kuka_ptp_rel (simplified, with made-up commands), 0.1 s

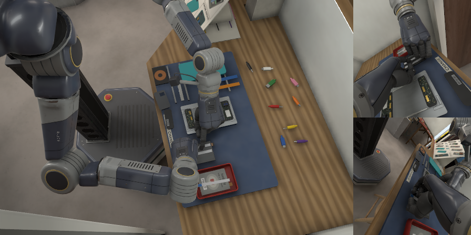R joints 95 43 -83 85 81 -96 -112, 344 -349 12, 17 3 -98, -14 99 1, 5, tips 18 32 106, 18 61 106, 7 43 74, -10 40 66, -21 39 59. L joints -20 53 -63 51 70 -48 -24, 402 -261 19, -14 -10 -98, -17 98 -7, 0, tips 33 -78 95, 29 -110 121, 5 -40 64, -10 -37 59, -22 -37 54. Torso joints 648. Base. Camera 342 -577 920, -2 37 -93, 100 -5 -4

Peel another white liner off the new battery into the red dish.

R: GRIP(1.9)
R: SET_thumb({thumb_x 0.6, thumb_y 4.2, thumb_z 0.1})
R: SET_index({index_x 0.1, index_y -4.0, index_z 0.0})
